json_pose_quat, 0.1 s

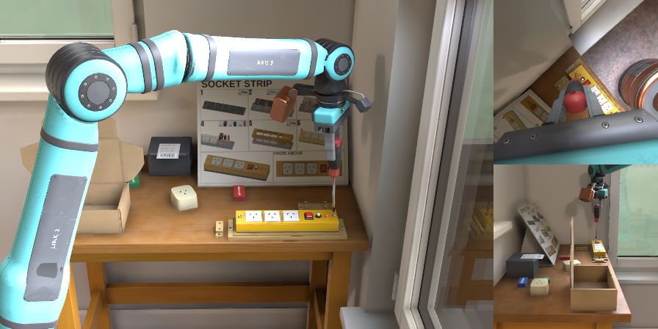R 781 -256 221, 5 -8 -100, -97 -23 -3, 31. Base. Camera -410 -989 918, 68 57 -47, 64 -77 0
{"arm": {"position": [0.781, -0.256, 0.221], "rotation": [0.018, 0.784, -0.619, 0.046], "gripper": 0.031}, "base": [0.000, 0.000, 0.000]}

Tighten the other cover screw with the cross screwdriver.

{"arm": {"position": [0.781, -0.257, 0.218], "rotation": [0.025, 0.914, -0.403, 0.044], "gripper": 0.022}}
